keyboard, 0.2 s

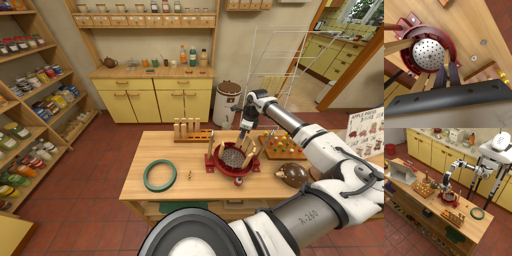R 266 497 461, 0 100 0, 48 0 88, 9. Base. Head 0 44. Camera 666, 0 69 72, 100 0 0

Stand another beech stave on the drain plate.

> z15
